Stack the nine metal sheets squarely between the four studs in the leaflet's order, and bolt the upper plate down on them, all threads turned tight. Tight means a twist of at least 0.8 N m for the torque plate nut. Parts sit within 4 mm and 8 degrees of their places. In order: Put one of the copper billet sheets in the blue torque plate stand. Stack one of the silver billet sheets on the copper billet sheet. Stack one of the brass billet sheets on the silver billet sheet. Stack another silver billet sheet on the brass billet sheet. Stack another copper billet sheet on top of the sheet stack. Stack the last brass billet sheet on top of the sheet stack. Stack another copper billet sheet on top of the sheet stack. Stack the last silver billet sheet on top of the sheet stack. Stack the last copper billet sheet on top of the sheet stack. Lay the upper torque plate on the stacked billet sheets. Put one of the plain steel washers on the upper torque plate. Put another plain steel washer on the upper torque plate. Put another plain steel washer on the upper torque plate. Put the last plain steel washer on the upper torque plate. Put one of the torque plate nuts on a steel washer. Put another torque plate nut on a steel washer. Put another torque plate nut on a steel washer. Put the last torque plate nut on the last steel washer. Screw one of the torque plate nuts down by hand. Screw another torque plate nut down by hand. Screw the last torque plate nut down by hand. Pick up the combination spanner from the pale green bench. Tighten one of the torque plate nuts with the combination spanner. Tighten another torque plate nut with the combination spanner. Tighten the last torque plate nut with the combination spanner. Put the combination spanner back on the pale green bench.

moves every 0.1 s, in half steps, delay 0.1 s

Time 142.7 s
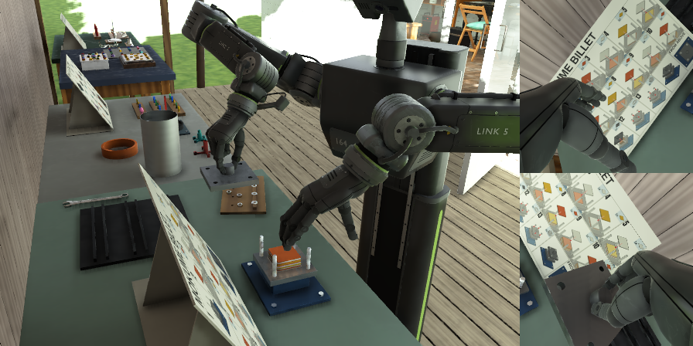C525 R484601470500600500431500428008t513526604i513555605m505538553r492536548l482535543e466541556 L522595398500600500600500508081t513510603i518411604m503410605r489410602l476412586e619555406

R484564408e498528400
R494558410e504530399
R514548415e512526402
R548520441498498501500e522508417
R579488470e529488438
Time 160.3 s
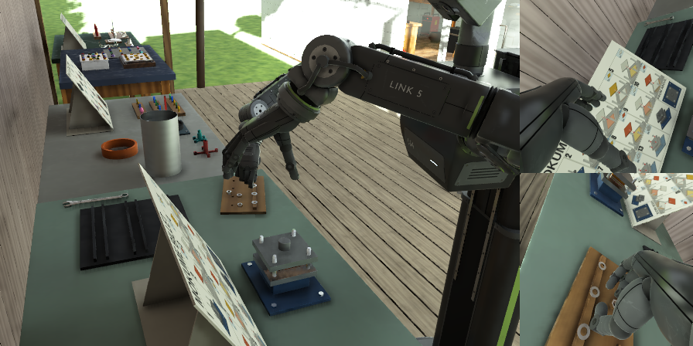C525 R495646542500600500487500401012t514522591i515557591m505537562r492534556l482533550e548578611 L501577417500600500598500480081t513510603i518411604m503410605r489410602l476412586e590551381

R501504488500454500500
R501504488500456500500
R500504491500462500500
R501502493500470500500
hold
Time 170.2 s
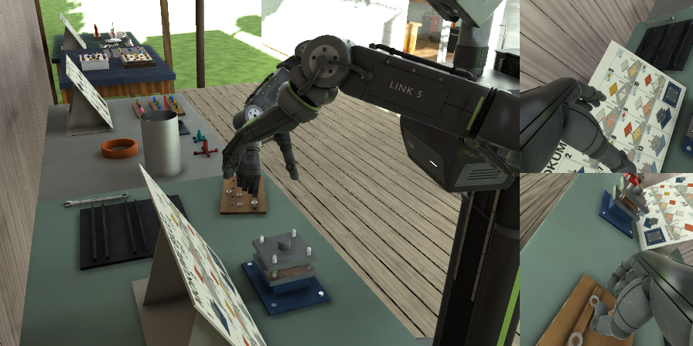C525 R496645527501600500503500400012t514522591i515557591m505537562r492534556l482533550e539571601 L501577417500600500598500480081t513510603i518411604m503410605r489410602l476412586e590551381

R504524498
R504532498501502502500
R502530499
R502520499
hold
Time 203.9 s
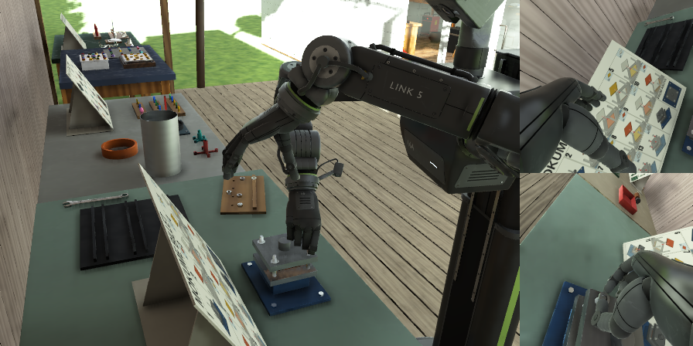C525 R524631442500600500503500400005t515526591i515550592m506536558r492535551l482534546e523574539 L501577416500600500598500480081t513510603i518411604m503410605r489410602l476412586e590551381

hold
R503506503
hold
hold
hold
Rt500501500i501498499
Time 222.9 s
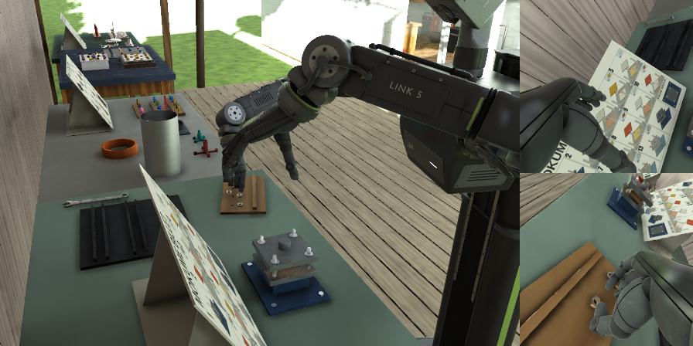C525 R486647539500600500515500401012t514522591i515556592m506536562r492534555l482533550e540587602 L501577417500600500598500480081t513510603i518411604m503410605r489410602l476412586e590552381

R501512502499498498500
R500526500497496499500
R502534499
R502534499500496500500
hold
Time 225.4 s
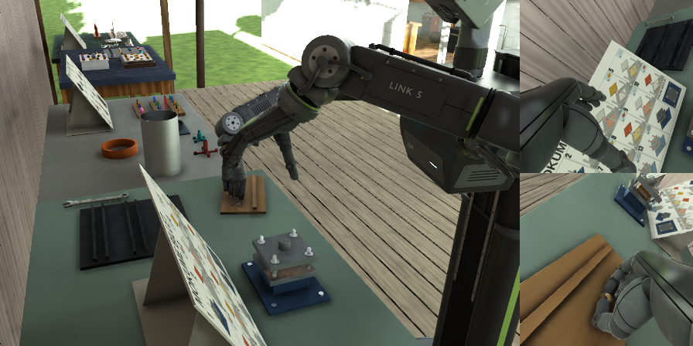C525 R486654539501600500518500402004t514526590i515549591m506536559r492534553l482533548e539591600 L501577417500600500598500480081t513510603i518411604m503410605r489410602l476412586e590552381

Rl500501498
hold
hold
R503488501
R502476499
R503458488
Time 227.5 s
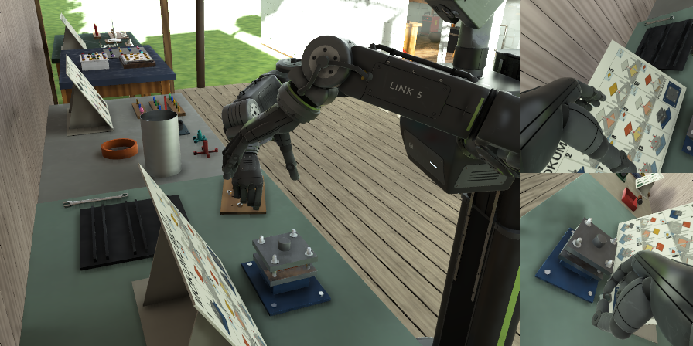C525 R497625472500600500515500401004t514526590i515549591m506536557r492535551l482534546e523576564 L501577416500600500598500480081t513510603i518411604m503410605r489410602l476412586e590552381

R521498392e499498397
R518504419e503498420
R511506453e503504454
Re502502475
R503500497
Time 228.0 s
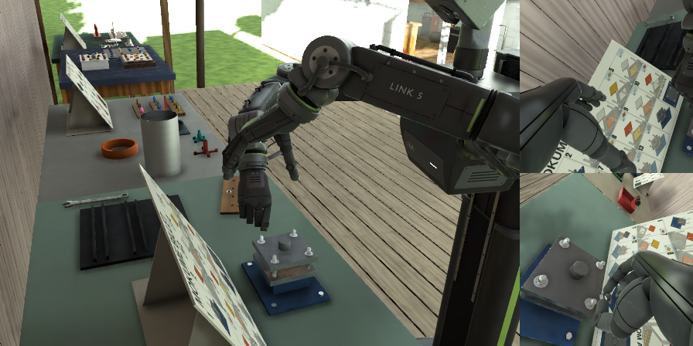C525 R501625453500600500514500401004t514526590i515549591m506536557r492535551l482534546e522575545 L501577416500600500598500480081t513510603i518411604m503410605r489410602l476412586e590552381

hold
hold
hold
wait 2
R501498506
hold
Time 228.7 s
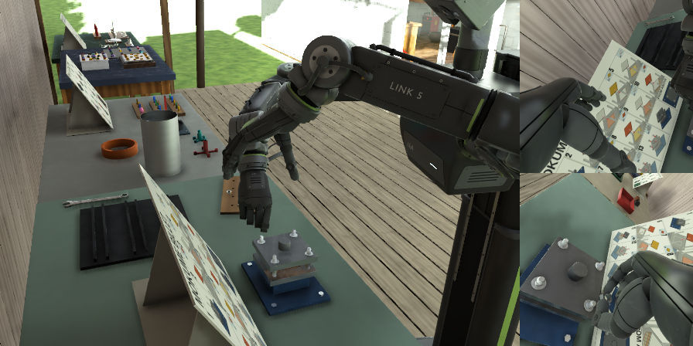C525 R501625453499600500513500401004t514526590i515549591m506536557r492535551l482534546e522575545 L501577416500600500598500480081t513510603i518411604m503410605r489410602l476412586e590552381

hold
hold
hold
R503510501
R504520500
R504528500500502500500
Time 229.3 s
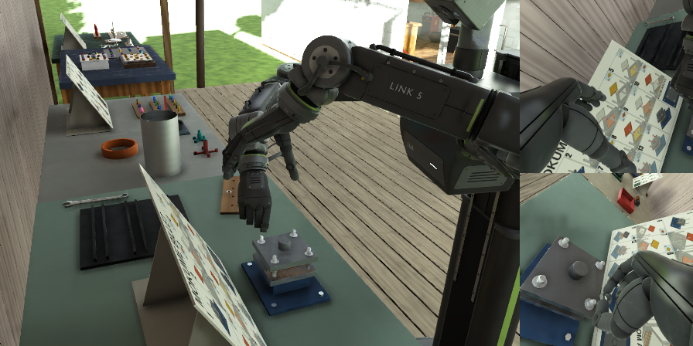C525 R501626453499600500513500401004t514526590i515549591m506536557r492535551l482534546e522575545 L501577416500600500598500480081t513510603i518411604m503410605r489410602l476412586e590552381

R504526500
R503518503i501497499m500501499r500500499
R503510503
hold
hold
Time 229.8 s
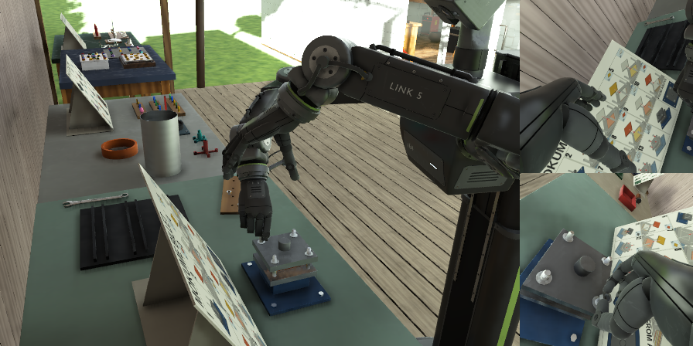C525 R501631453500600500513500401004t514526590i516548591m506537556r492535550l482534546e522578545 L501577416500600500598500480081t513510603i518411604m503410605r489410602l476412586e590552381

hold
R501504502
R501510502
R501510502
hold
hold
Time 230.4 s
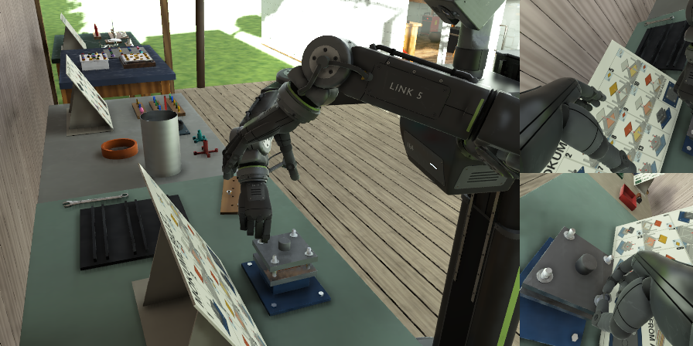C525 R501632453500600500513500401004t514526590i516548591m506537556r492535550l482534546e522579545 L501577416500600500598500480081t513510603i518411604m503410605r489410602l476412586e590552381

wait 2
Rt500501500i500499500
Rt500499500i500501500
Rt500498500
Rt500498500i500502500
Rt500497500i500503500
Rt500496500i500504500
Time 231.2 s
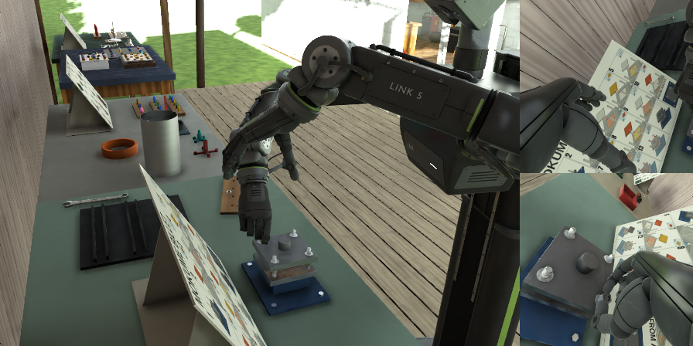C525 R501632453500600500513500401007t514524590i516550592m506537556r492535550l482534546e522579545 L501577416500600500598500480081t513510603i518411604m503410605r489410602l476412586e590552381

Rt500499500i499505500m500499503r500500502l500500501
Rm500499504r500500503l500499503
Rm500500505l500499503
Rl500500503
Rr500500502
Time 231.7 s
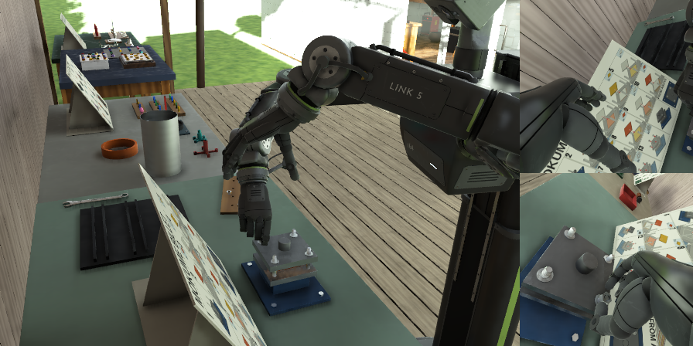C525 R501632453500600500513500401011t514523590i515556592m506537561r492535553l482533548e522579545 L501577416500600500598500480081t513510603i518411604m503410605r489410602l476412586e590552381

hold
Rm499500501
Rr500499501
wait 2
R502478508
R499458518
R494450549500504500500
R487460581500506500500e498474572
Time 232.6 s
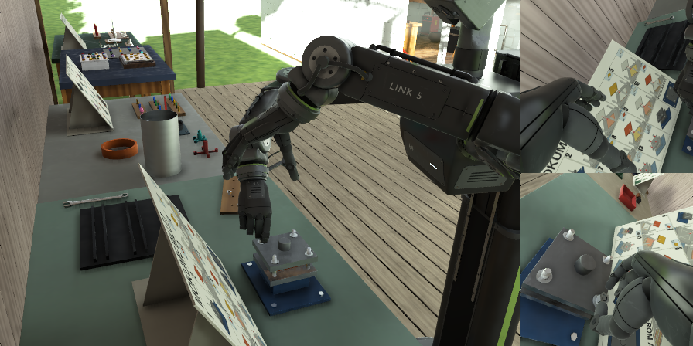C525 R501630453499600500513500401011t514523590i515556592m505537562r492534555l482533550e522578546 L501577416500600500598500480081t513510603i518411604m503410605r489410602l476412586e590552381

R482478609499508498500
R480496624499508498500
R478514629499508498500
R478526629502508499500e520512605
R479534626502508499500
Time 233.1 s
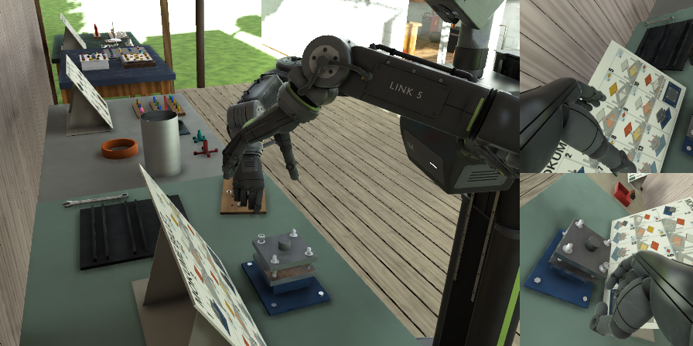C525 R497626474499600499507499400011t514523590i515556592m505537562r492534555l482533550e523575565 L501577417500600500598500480081t513510603i518411604m503410605r489410602l476412586e590552381

R481540626502508499500
R480544624501510497500
R480546624502510499500e537526584
R480546624502508499500e538522577
R480546624502508499500e539522570
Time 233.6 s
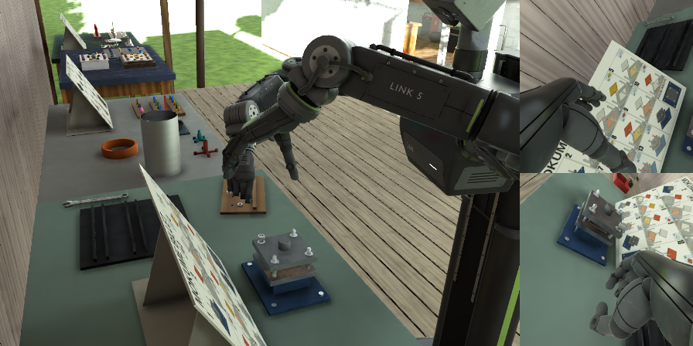C525 R492634499500600499501499400011t514523590i515556592m505537562r492534555l482533550e529580585 L501577416500600500598500480081t513510603i518411604m503410605r489410602l476412586e590552381

R480548619502508499500e537522562
R482546609500508500500
R486546584500506500500
R493544556
R497530528
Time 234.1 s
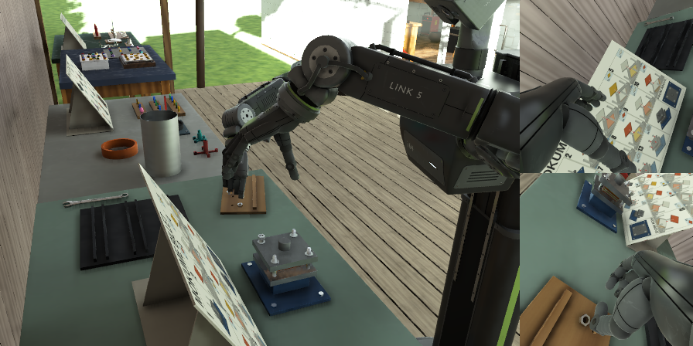C525 R488644522500600500495500400011t514523590i515556592m505537562r492534555l482533550e537584598 L501577417500600500598500480081t513510603i518411604m503410605r489410602l476412586e590552381

R499516512
hold
R503500501
hold
hold
R502512499500504500500
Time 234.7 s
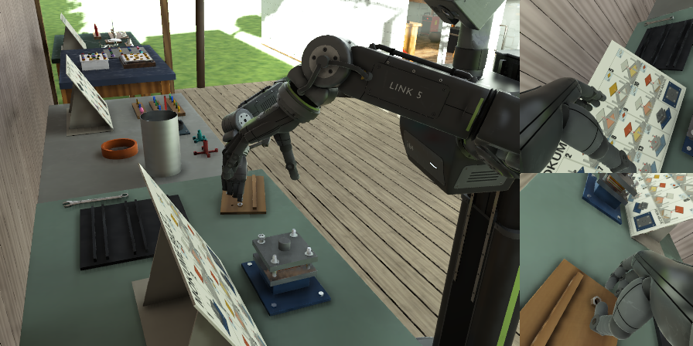C525 R487648526500600500495500400011t514523590i515556592m505537562r492534555l482533550e538586599 L501577417500600500598500480081t513510603i518411604m503410605r489410602l476412586e590552381

R502524499501506502500
R502534499
R502532499
hold
R502510499
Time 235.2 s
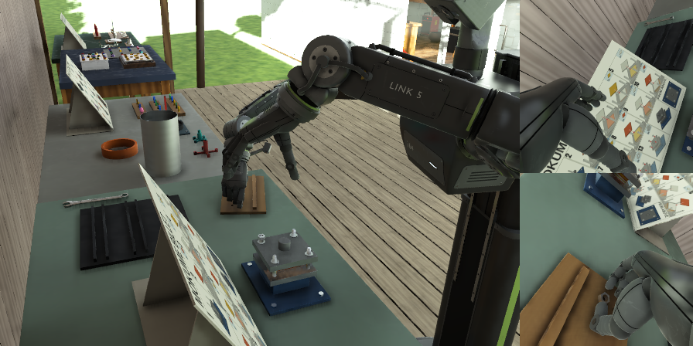C525 R487653526500600500492500400011t514523590i515556592m505537562r492534555l482533550e538588599 L501577417500600500598500480081t513510603i518411604m503410605r489410602l476412586e590552381

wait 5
R500498500
hold
R502498499
hold
hold
hold
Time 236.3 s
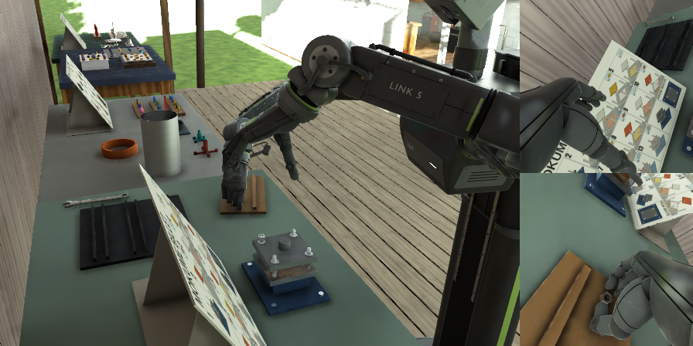C525 R487654525500600500492500400011t514523590i515556592m505537562r492534555l482533550e537589598 L501577417500600500598500480081t513510603i518411604m503410605r489410602l476412586e590552381

hold
R501500502
R501502502
hold
R501502502
Ri499501500
Rt500505500i500495500
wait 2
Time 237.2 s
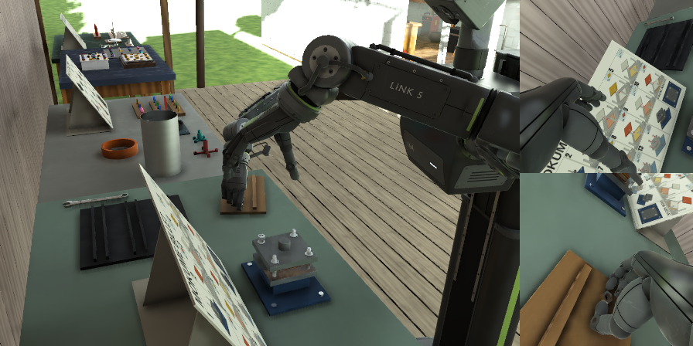C525 R487654525500600500492500400008t514525591i515554591m505537562r492534555l482533550e537589598 L501577417500600500598500480081t513510603i518411604m503410605r489410602l476412586e590552381

R503502501i500496501
Ri500496501
Rt500497500i500500501
Rt500500499i500499499m500500499r500500499l501500499
R502500504m500500497r500500498l501500498
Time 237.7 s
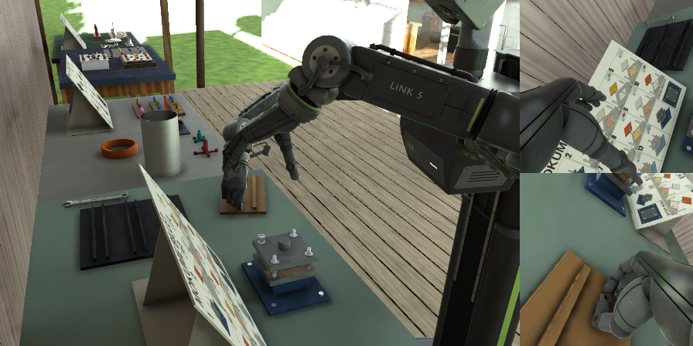C525 R487654525500600500492500400005t514526591i515550591m505537562r492534555l482533550e537589598 L501577416500600500598500480081t513510603i518411604m503410605r489410602l476412586e590552381

Rt501503499i501497499r500500497
Rm500500497l500500498
Rm500500497r500500498l500500498
hold
Rt500503499r499501499
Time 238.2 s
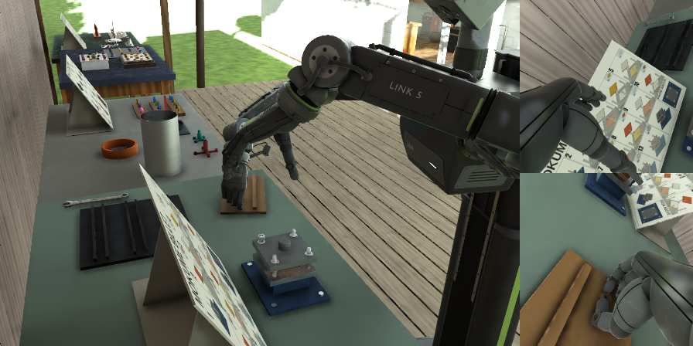C525 R487654526500600500492500400004t515527590i516549591m505537558r492534552l482533547e537589598 L501577417500600500598500480081t513510603i518411604m503410605r489410602l476412586e590552381

Ri500497499r499501499
R503498501l500501499
R503490501
R502478499
R505460491
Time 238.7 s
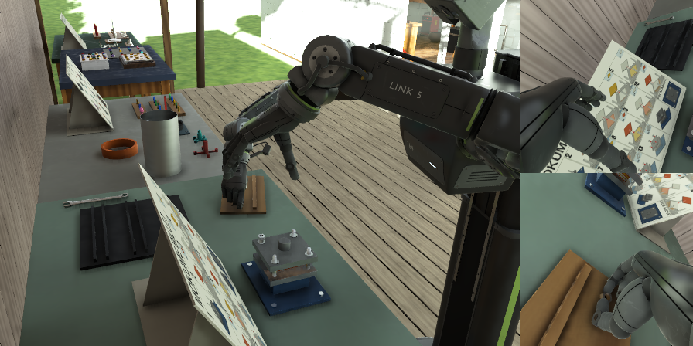C525 R487653526500600500492500400003t514527590i515549591m505537557r491534551l482534546e538589599 L501577417500600500598500480081t513510603i518411604m503410605r489410602l476412586e590552381

R507448477500498500500
R515440447500494500500
R519440417499490498500
R525442392499486498500e459474440
R527444382500486500500e457474430
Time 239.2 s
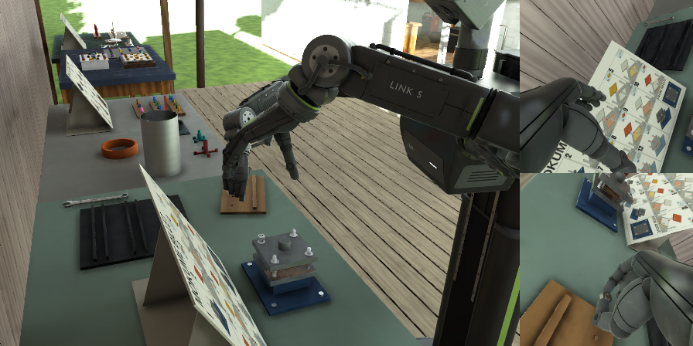C525 R489643516500600500496500400003t514527590i515549591m505537557r491534551l482534546e535585596 L501577417500600500598500480081t513510603i518411604m503410605r489410602l476412586e590552381

R530446378500486500500e458472423
R530446378500486500500e460474417
R530446378498486501500e463472409
R530448378498486501500
R529452377498486501500
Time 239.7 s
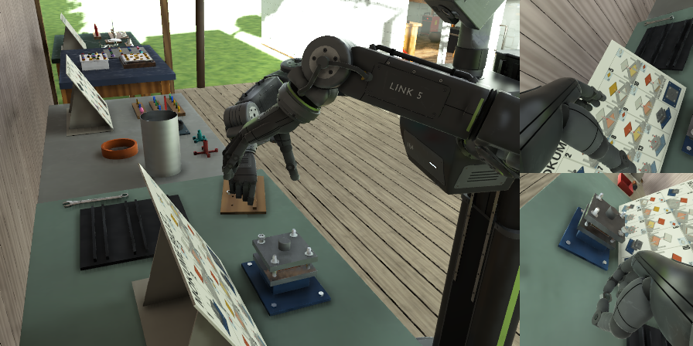C525 R494632491500600500506500400003t514527590i515549591m505537557r491534551l482534546e527580580 L501577416500600500598500480081t513510603i518411604m503410605r489410602l476412586e590552381

R531458376500484500500
R532468373500484500500
R533478370498484501500e488494378
R533486370498486501500e496500376
R533492370498486501500e505504372
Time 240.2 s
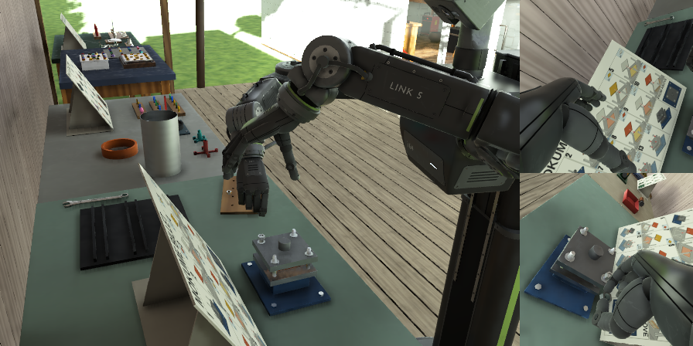C525 R500625465501600501517501401003t514527590i515549591m505537557r491534551l482534546e522577558 L501577416500600500598500480081t513510603i518411604m503410605r489410602l476412586e590552381

R532496373498486501500e513510366
R531500380498486501500e523512373
R525504401498488501500e526516389
R519506425498490501500e524514414
R511506457
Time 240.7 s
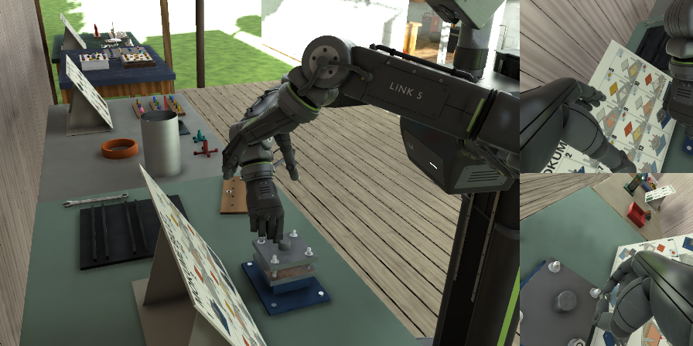C525 R506625440501600501527501404003t514527590i515549591m505537557r491534551l482534546e525578532 L501577416500600500598500480081t513510603i518411604m503410605r489410602l476412586e590552381

hold
hold
hold
hold
hold
hold
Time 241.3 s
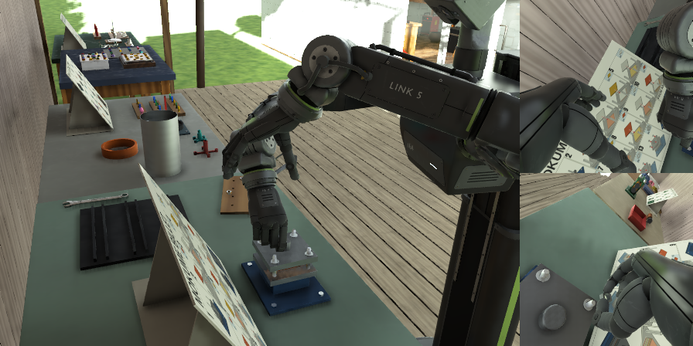C525 R507625436501600500529500404003t514527590i515549591m505537557r491534551l482534546e527579525 L501577416500600500598500480081t513510603i518411604m503410605r489410602l476412586e590552381

hold
hold
R503498505
hold
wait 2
R502510504498498501500
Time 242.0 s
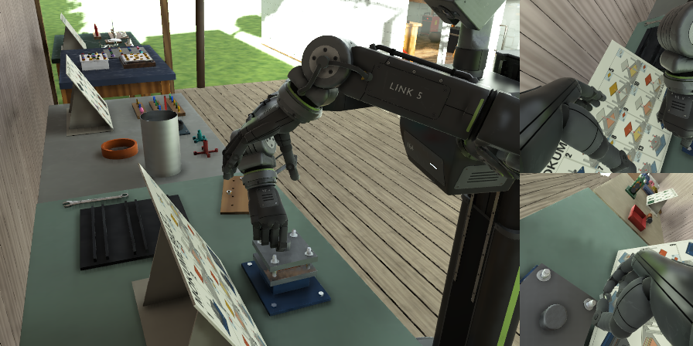C525 R507625436501600500529500404003t514527590i515549591m505537557r491534551l482534546e527579526 L501577416500600500598500480081t513510603i518411604m503410605r489410602l476412586e590552381

R502520504498496501500
R503528503497494499500
R503526503499492498500
R503518503
R503510503
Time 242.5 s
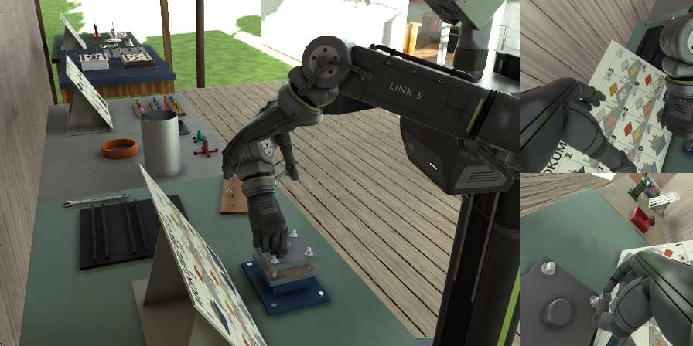C525 R507630436501600499532499405003t514527590i515549591m505537557r491534551l482534546e527582526 L501577416500600500598500480081t513510603i518411604m503410605r489410602l476412586e590552381

hold
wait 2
R503504501
R503510501
hold
hold
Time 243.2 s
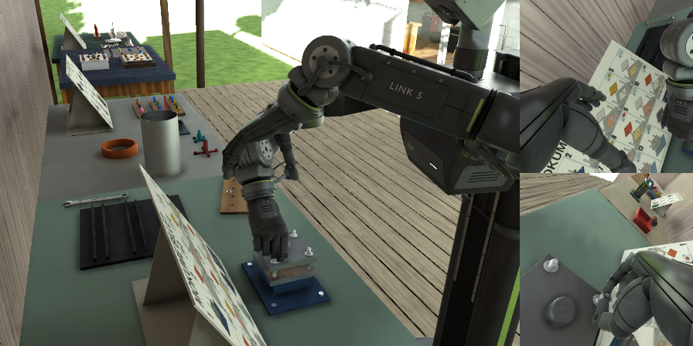C525 R507631436501600500533499406003t514527590i515549591m505537557r491534551l482534546e527583525 L501577416500600500598500480081t513510603i518411604m503410605r489410602l476412586e590552381

hold
hold
Rt500501500i500498499
Rt500499500i500499500
Ri500501500
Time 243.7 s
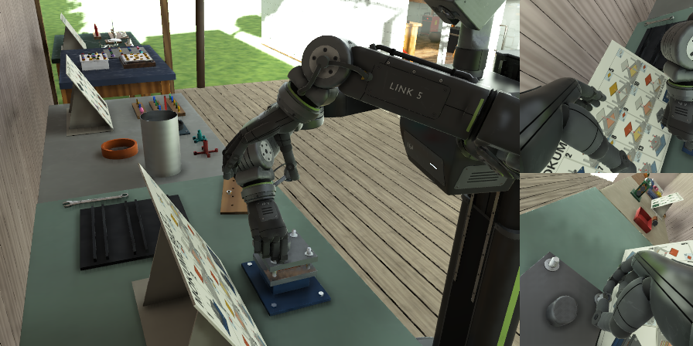C525 R507632436501600500533499406004t514527590i515549591m505537557r491534551l482534546e527584525 L501577416500600500598500480081t513510603i518411604m503410605r489410602l476412586e590552381

Rt500499500i500502500
Rt500498500i500503500
Rt500497500i500503500
Rt500497500i500505500m500500501
Rt500499500i499504500m500500503r500500502l500499502
Rm500500504
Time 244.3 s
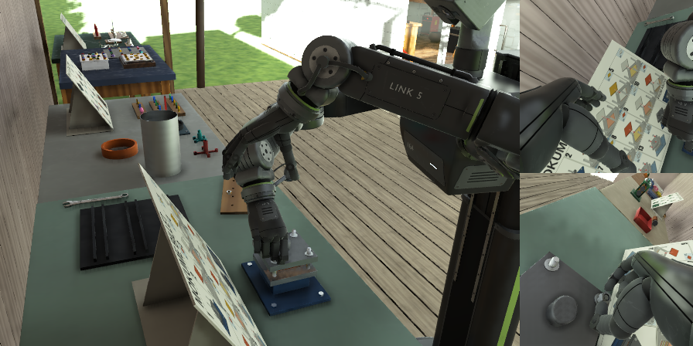C525 R507632436501600500533499406010t514523590i515553591m505537557r491534551l482534546e527584525 L501577416500600500598500480081t513510603i518411604m503410605r489410602l476412586e590552381

Rm500500504l500499503
Rr500500502l501499502
Rl501499502
Rr500500502l500500501
Rl500500501
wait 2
R501476511
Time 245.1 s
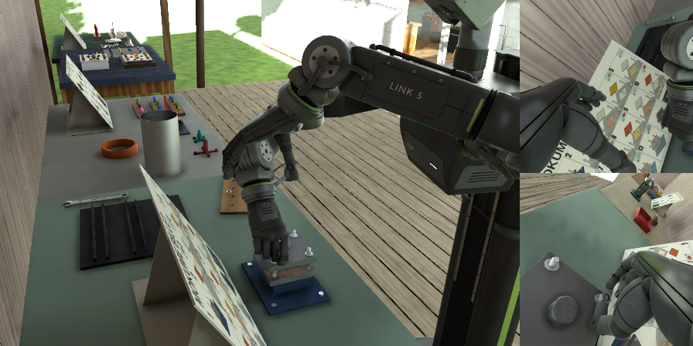C525 R507632436501600500533499406011t514523590i514556591m505537562r491534555l482533550e527584525 L501577416500600500598500480081t513510603i518411604m503410605r489410602l476412586e590552381

R499456522500502500500
R494450558498506501500e476466564
R489458595498508501500
R485476626500510500500
R483488640500512500500
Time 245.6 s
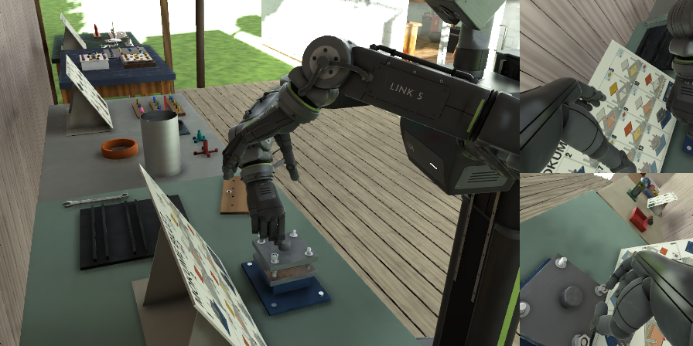C525 R506625445500600499530499405011t514523590i514556591m505537562r491534555l482533550e524579534 L501577416500600500598500480081t513510603i518411604m503410605r489410602l476412586e590552381

R480498643502512499500e493494638
R480504643502512499500e503496635
R480508643502512499500e512500631
R481512645501512497500e518506626
R481520645501512497500e525512623
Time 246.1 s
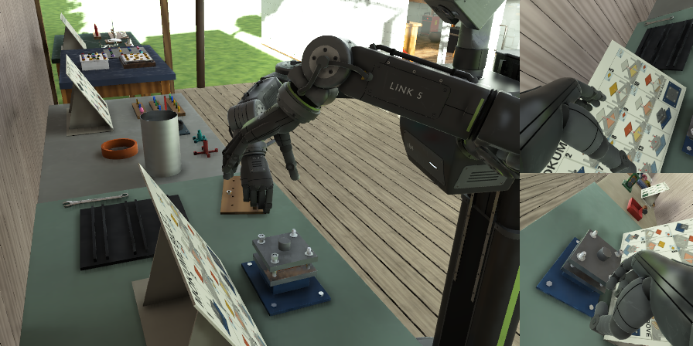C525 R501625474500600499521499402011t514523590i514556591m505537562r491534555l482533550e522577563 L501577416500600500598500480081t513510603i518411604m503410605r489410602l476412586e590552381

R480524643502512499500e535514614
R482528643502512499500e541516609
R482530643502512499500e548518604
R482530643502512499500e551514597
R482530643502512499500e554512590
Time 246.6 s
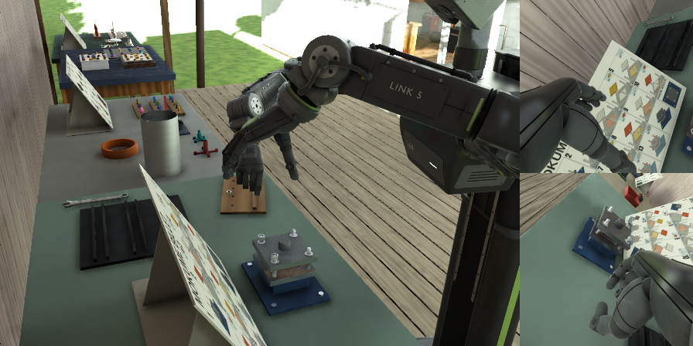C525 R497630503500600499512499401011t514523590i514556591m505537562r491534555l482533550e530580587 L501577416500600500598500480081t513510603i518411604m503410605r489410602l476412586e590552381

R481530641502514499500
R480530639502514499500
R480530639502512499500
R480528639501512502500
R481528641503512501500e552508551
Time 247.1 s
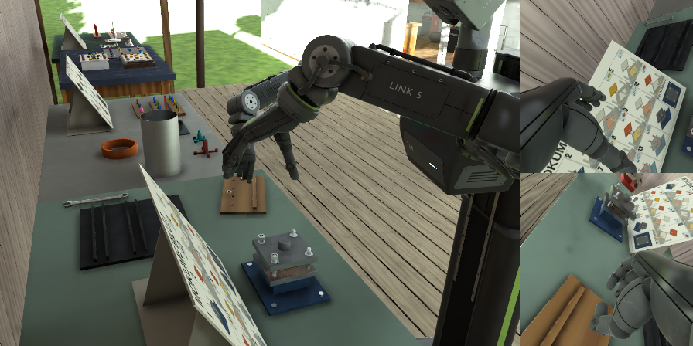C525 R492637532500600499503499400011t514523590i514556591m505537562r491534555l482533550e541583604 L501577417500600500598500480081t513510603i518411604m503410605r489410602l476412586e590552381

R482528638501512502500e549506544
R481530636502512499500e543504535
R482532629502512499500e531506525
R487536601
R492538570503506501500
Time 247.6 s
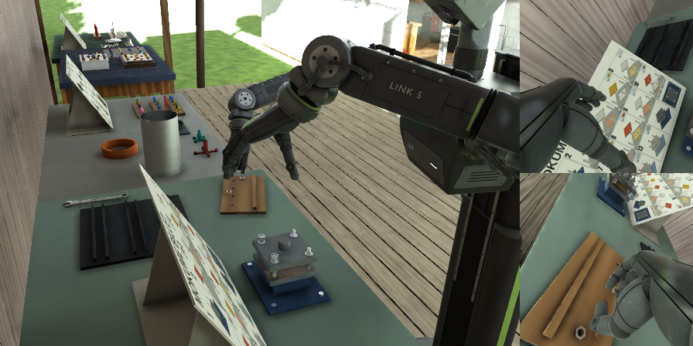C525 R488643560500600499495499400011t514523590i514556591m505537562r491534555l482533550e552585614 L501577417500600500598500480081t513510603i518411604m503410605r489410602l476412586e590552381

R497530537
R499516516501502502500
hold
hold
hold
hold
